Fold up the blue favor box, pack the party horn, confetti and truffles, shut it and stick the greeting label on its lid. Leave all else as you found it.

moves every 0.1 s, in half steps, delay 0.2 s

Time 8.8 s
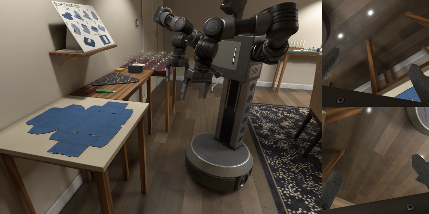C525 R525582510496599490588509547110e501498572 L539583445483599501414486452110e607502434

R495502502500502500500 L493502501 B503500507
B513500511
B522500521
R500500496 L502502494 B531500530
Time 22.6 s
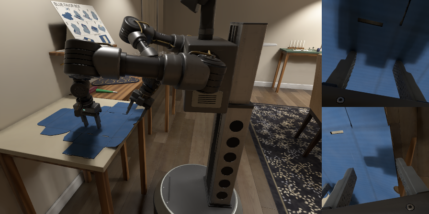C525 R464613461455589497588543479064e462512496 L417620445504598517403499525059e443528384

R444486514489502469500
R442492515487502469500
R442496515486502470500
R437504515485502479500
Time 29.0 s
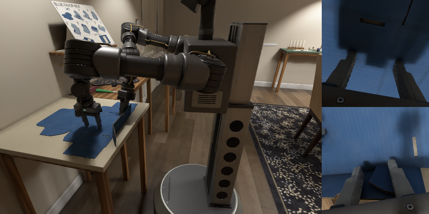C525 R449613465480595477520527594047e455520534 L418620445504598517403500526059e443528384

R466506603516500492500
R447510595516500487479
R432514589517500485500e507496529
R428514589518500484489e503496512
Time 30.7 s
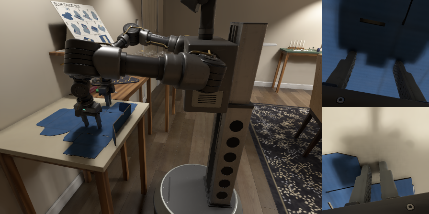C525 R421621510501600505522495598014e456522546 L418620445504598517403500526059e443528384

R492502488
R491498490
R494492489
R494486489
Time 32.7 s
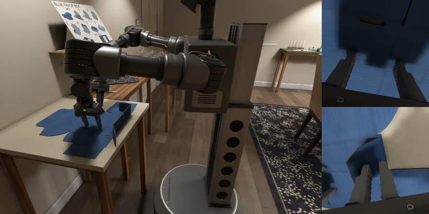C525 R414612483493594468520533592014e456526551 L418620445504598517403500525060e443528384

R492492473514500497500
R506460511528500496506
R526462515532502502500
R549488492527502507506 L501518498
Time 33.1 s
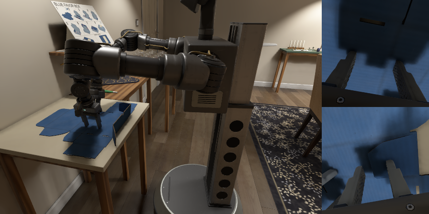C525 R412616472494596471521530593035e454528538 L418620445504598517403500525060e443528384

R559508473523502512500 L503496493
R561510469522502514506e505476446 L507468483499498502489
R563512468520502515500 L517442464498496504500
R563514468518502514506 L533426442496494505480
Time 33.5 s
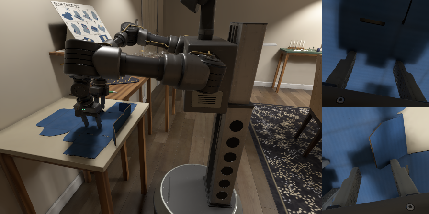C525 R420611472489599489521513597047e455520530 L418620444504599516403500525060e443527383

R558522470514502513500 L548432433496496505500
R548528473511500511500 L557440433494498504492e534448430
R531530483506500507500 L566450437495498502500e537452433
R516526492503500503500 L577456441495498502500
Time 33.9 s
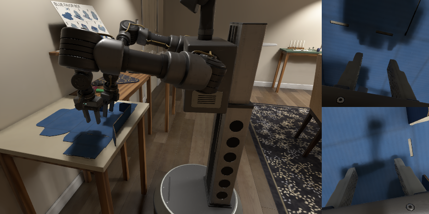C525 R432614466479598502522503598059e456518518 L423607435501599515403497522040e447519372

R507522499502500501500 L589470448
R503518499 L595484455497500501500
R500518500 L599498461
R500522500 L598506468498502499497e521492470
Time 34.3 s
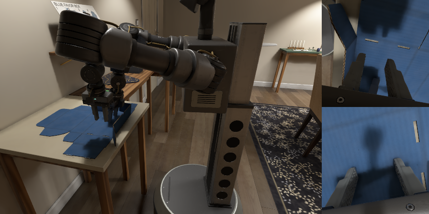C525 R436619464476597505522500598059e456521512 L438598423498599512402496521032e455511359

L582524476499502497497
L557544483
L531564489
R500522500 L514570493
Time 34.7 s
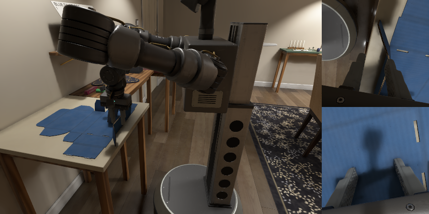C525 R436620464475597505522500598059e456521512 L457599417497599511403495522029e459510352

L505550498
hold
hold
hold
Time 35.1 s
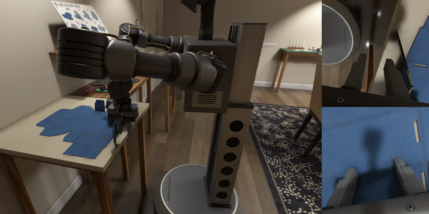C525 R436620464475597505522500598059e456521512 L462611415498599511403496522029e456519352

hold
L496502500
L494502500
L494502500
hold
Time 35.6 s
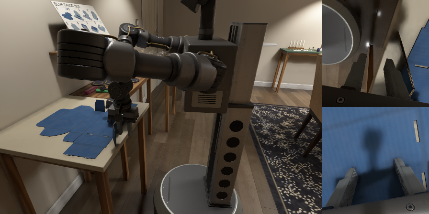C525 R436620464475597505522500598059e456521512 L462611416498599511403496522029e456520352

L496502500
hold
hold
L479514483500498500514
L462526467500498500529
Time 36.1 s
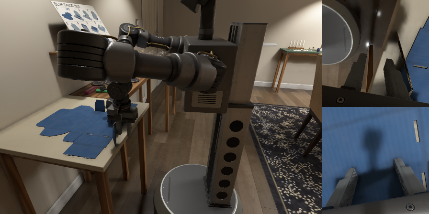C525 R436620464475597505522500598059e456521512 L461611416498599511403496522029e456520352

L444524472
L433518494498500499521e496508498
L435520520498500495500e480504533
L444522541500498496500
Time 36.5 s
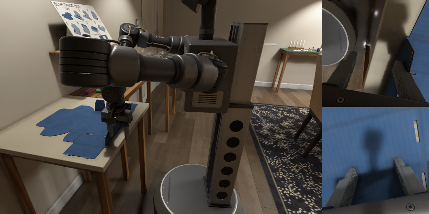C525 R436619464475597505522500598059e456522512 L454613412496599512403494522062e458522347

L464520559504496495500
L486510574509496495491
L507500570510498496500
L517500557510500498465
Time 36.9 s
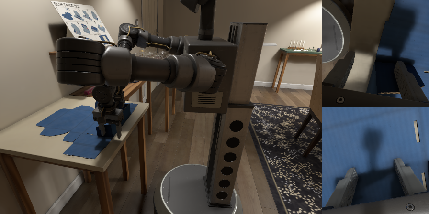C525 R436620464476597505522500598059e456521512 L445615421499599514403496522064e454523354

L512500538507500499500
L501500524505500498467
L492500514505500498500
L490500509
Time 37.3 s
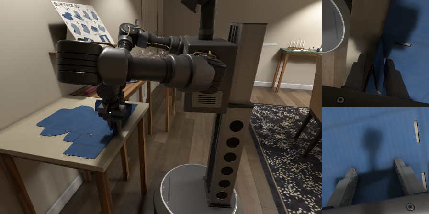C525 R436620464476597505522500598059e456521512 L448615431500598519402496521022e450525360

L495500507
L495500507502500501514
hold
hold
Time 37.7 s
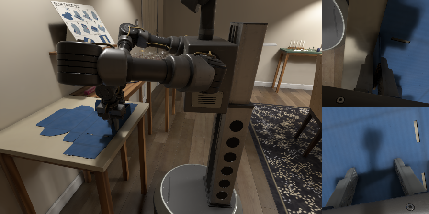C525 R436620464475597505522500598059e456521512 L447615432501598520402496521009e450526361

hold
L496502500501502498500
hold
L496502498500500500519
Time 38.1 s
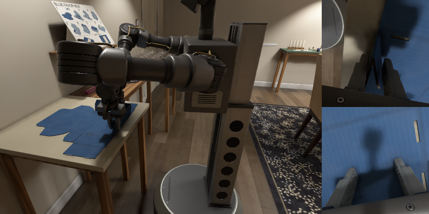C525 R436620464476597505522500598059e456521512 L447615433500598521402495521023e450526361

L496502498
L490502494498500499500
L474504474496500500500
L458504450491500501500e511488479
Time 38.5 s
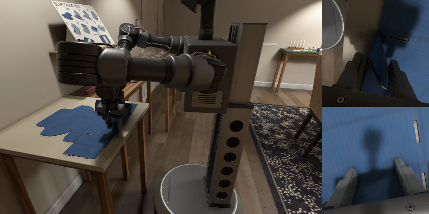C525 R436620464476597505522500598059e456521512 L447615432500598521402495521042e450526361

L459504426488500502500
L463502417488506503496
L461502434489526506500
L452500460490548509491
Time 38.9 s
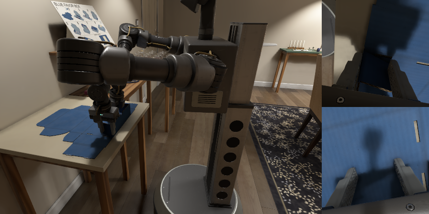C525 R436619463475597505522500598059e456521512 L440615422499599515402496522042e452524357

L445500481492564510500
L443500491492570510496e492482525
L441500490492574510500
L440500492491574511495
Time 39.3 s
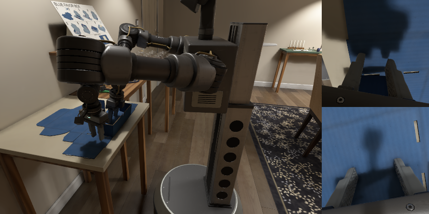C525 R436620463475597505522500598059e456521512 L431615414498599510415493553029e453523354

L439502490492572510500
L437502491491572507496
L432506491490570502500
L428510491489570500496e480492557
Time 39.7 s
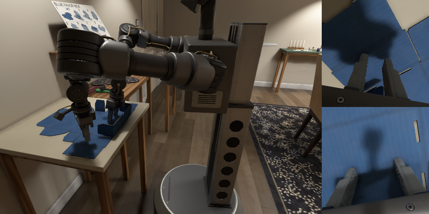C525 R436620463475597505522500598059e456521512 L420615412495600506451493587020e452520360

L422514489488570497500e477502564
L420514490486568496500e475516570
L434518492489556495500e478530558
L452522495493540497500e483534541
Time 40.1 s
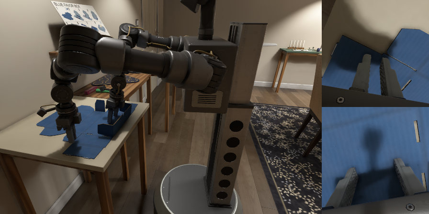C525 R436620463475597505522500598059e456521512 L406616410498600500497500600016e448519370

L474526495496522498500
L490526498497508501497
hold
hold
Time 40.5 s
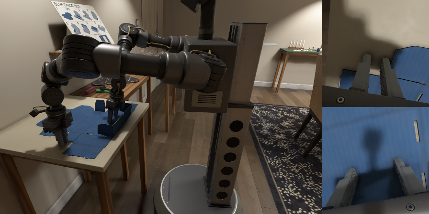C525 R436620463476597505522500598059e456521512 L398620409499600496522504598016e444525379

L498508499
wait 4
L498506504
L499506508
L499508513501502498500
L499506517
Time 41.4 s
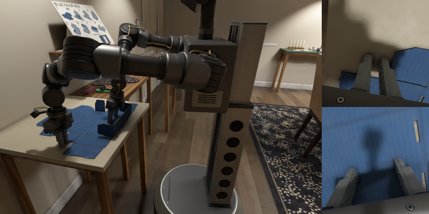C525 R436620463475597505522500598059e456521511 L398621409498600495522505597013e444526379

L500504515
L498500510500500500500
L498494504
L498488504
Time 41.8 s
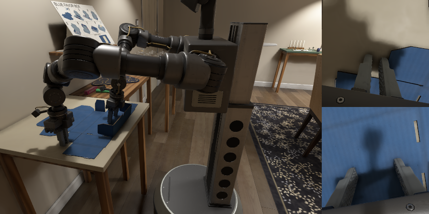C525 R436620463475597505522500598059e456521512 L398621411499600495523505597012e444526381

L498482504507500499500
L500480506514500497500
L499478508521500496500
L499476513526500494500
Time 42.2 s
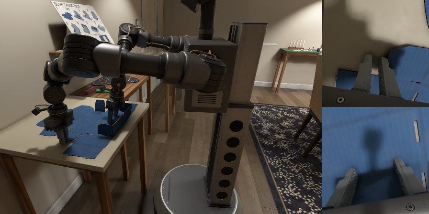C525 R436620463476597505522500598059e456521512 L398618411499600496523504597012e444525380

L502476516532500492500
L502478520534500491500
L503482525534500491500
L506486533534500492500
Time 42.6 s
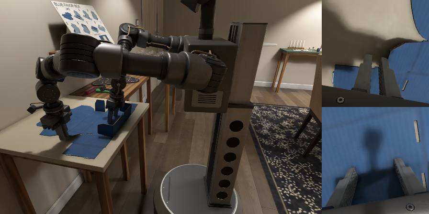C525 R436620463475597505522500598059e456521512 L398613413502599513523487597012e446524373

L511494552524500495500
L514502569
L514510580500500500500
L514520580496500500508
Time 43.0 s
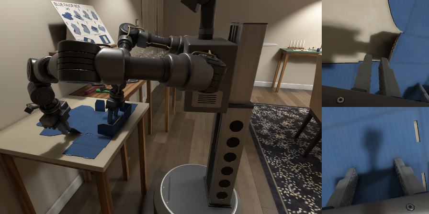C525 R436620463475597505522500598059e456521512 L400610419507594533521466592013e448527366

L516528576
L515532573498500499517
L515530573
L513526566498500499504
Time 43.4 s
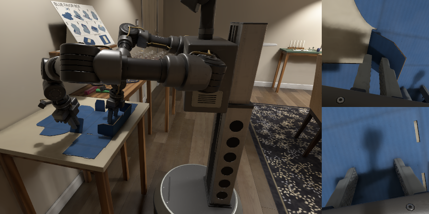C525 R436620463475597505522500598059e456521512 L403613435507594532521467592020e445529374

L504498528488500503500
L493470486476500505495
L480460455469500507500
L473472445469500507488
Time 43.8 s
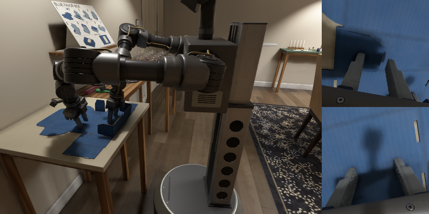C525 R436620463476597505522500598059e456521512 L406616446507595529522470593034e443531383

L468484443469500507500e504460541
L467490445471500507500
L475494466481500505500
L489500485
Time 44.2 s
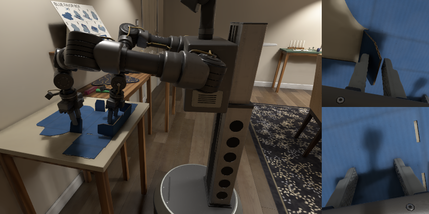C525 R436620463475597505522500598059e456521512 L402610437502600509522491597022e443522389

hold
hold
hold
hold
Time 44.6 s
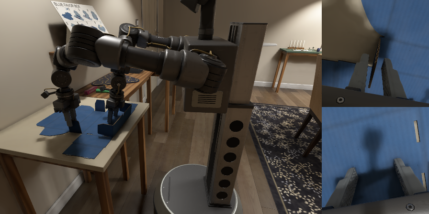C525 R436620463475597505522500598059e456521512 L399609432500600501523499597022e443520393

hold
L497504501
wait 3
L498502499500500500494
hold
L496502500
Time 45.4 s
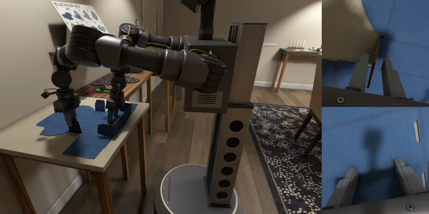C525 R436620463475597505522500598059e456521512 L399609432500600501523499597022e443520393

hold
L497504501498500499494
hold
L498504499501500498497
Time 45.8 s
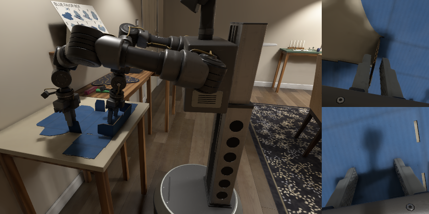C525 R436620463475597505522500598059e456521512 L399609432499600501523499597010e443520393

hold
L496502498500500500497
L497502501
hold
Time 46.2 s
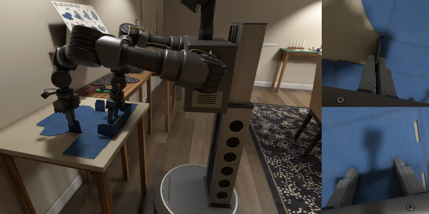C525 R436620463475597505522500598059e456521512 L399609432500600501523499597003e443520393

hold
L502500494500500504500
L512494492502500512500
L524488489502500516500
